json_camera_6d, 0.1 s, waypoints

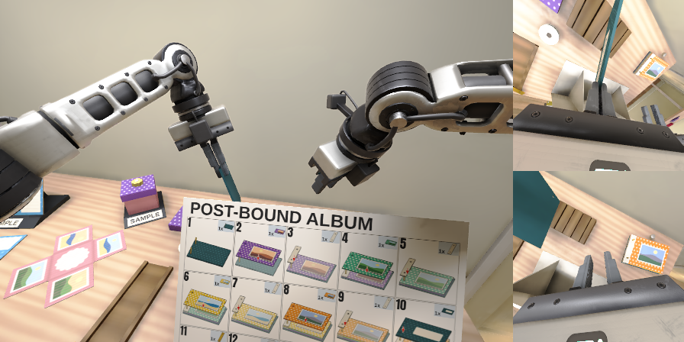R 133 26 420, -13 52 84, 88 -33 34, 22. L -74 -1 453, 32 86 40, 93 -37 4, 2. Base. Camera 1275, 0 -87 -49
{"right": {"position": [0.133, 0.026, 0.420], "rotation": [-0.458, -0.785, 0.417, 0.880, -0.335, 0.338], "gripper": 0.022}, "left": {"position": [-0.074, -0.001, 0.453], "rotation": [-0.177, -0.357, 0.917, 0.929, -0.368, 0.036], "gripper": 0.002}, "base": [0.000, 0.000, 0.000]}

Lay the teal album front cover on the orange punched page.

{"right": {"position": [0.061, -0.026, 0.328], "rotation": [-0.645, -0.764, 0.022, 0.701, -0.579, 0.418], "gripper": 0.022}, "left": {"position": [-0.071, -0.061, 0.393], "rotation": [-0.285, -0.003, 0.958, 0.756, -0.615, 0.223], "gripper": 0.000}, "base": [0.000, 0.000, 0.000]}
